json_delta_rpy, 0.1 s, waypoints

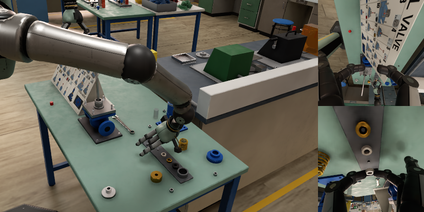R 572 -266 39, -7 49 -87, -100 1 8, 14, tips 0 -19 130, 23 84 143, 0 13 131, -23 80 144. L 464 301 303, 0 -25 -97, 100 0 0, 24, tips 0 22 129, 23 -102 130, 0 -20 131, -23 -102 130. Base. Camera -8 -1040 778, 51 70 -50, 83 -56 7

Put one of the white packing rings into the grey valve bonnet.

{"right": {"position": {"x": -15.1, "y": 29.3, "z": 41.8}, "rotation": {"roll": 0.4, "pitch": -0.5, "yaw": -0.5}, "grip": 0.00, "thumb": {"thumb_x": 0.0, "thumb_y": 4.4, "thumb_z": -2.2}, "index": {"index_x": 0.0, "index_y": -2.9, "index_z": 1.9}, "middle": {"middle_x": 0.0, "middle_y": -7.1, "middle_z": -3.8}, "ring": {"ring_x": 0.0, "ring_y": -2.5, "ring_z": 0.9}}, "left": {"position": {"x": -0.8, "y": -0.1, "z": -0.5}, "thumb": {"thumb_x": 0.0, "thumb_y": -0.3, "thumb_z": -0.1}, "index": {"index_x": 0.0, "index_y": -1.5, "index_z": -0.7}, "middle": {"middle_x": 0.0, "middle_y": -0.1, "middle_z": -0.5}, "ring": {"ring_x": 0.0, "ring_y": -1.5, "ring_z": -0.7}}, "base": {"forward": -0.1, "left": 0.0, "turn_left": 0.0}}
